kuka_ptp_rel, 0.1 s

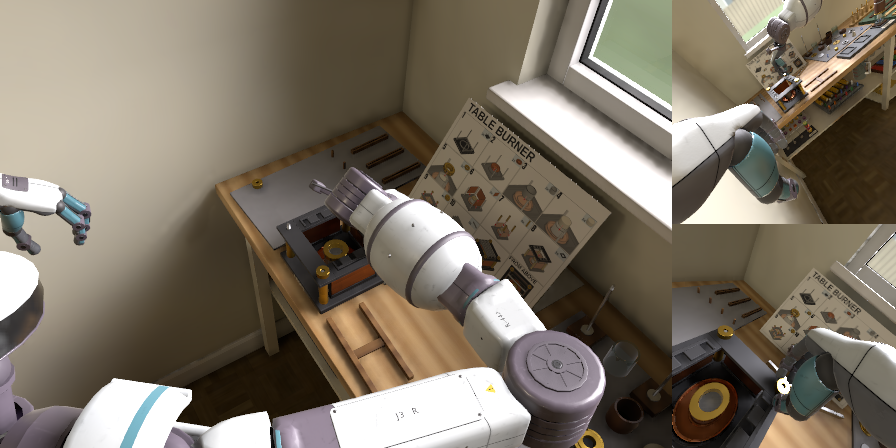R joints 120 71 -100 116 52 -80 85, 696 -419 137, -1 -1 -100, 82 -58 0, 27, tips 21 34 153, 33 81 154, 9 82 154. L joints 121 75 -83 137 97 -60 4, 499 177 255, 1 -1 -100, -50 86 -1, 58, tips 21 -19 153, 30 -97 154, 6 -97 155. Torso joints 452. Base. Camera -123 -447 1100, 66 10 -75, 15 -99 0

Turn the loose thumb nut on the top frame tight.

R: PTP_REL {A1 -0.41, A2 1.51, A3 0.55, A4 -0.76, A5 3.30, A6 5.64, A7 -10.39}
R: GRIP(26.5)
L: PTP_REL {A1 0.02, A2 0.01, A3 0.01, A4 0.08, A5 -0.03, A6 -0.01, A7 0.08}
L: GRIP(57.7)
